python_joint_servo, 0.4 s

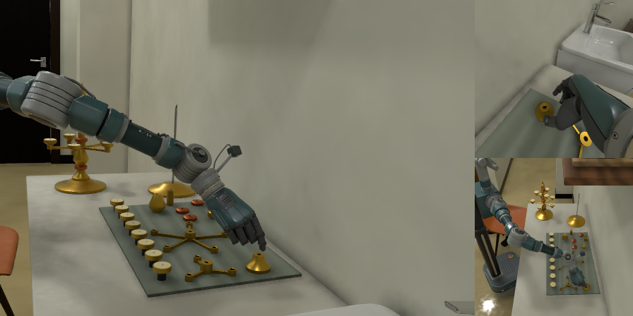R joints 64 97 -93 64 56 -40 119, 327 -838 81, 46 -19 -87, -38 -92 0, 33, tips 15 14 124, 15 80 126, 6 44 74, -10 40 66, -22 39 60. Torso joints 634. Base. Camera -601 -1403 495, 81 55 -20, 57 -82 7
arm.servo_j([1.110, 1.695, -1.621, 1.125, 0.978, -0.690, 2.079])
arm.gripper.move(0.033)
arm.move_thumb(0.015, 0.014, 0.124)
arm.move_index(0.015, 0.080, 0.126)
arm.move_middle(0.006, 0.044, 0.074)
arm.move_ring(-0.010, 0.040, 0.066)
arm.move_little(-0.022, 0.039, 0.060)
torso.move(0.634)
base.move(0.000, 0.000, 0.000)

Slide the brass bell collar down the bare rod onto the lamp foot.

arm.servo_j([1.064, 1.596, -1.669, 1.006, 0.990, -0.616, 2.138])
arm.gripper.move(0.021)
arm.move_thumb(0.015, 0.022, 0.124)
arm.move_index(0.015, 0.070, 0.126)
arm.move_middle(0.006, 0.044, 0.075)
arm.move_little(-0.021, 0.039, 0.060)
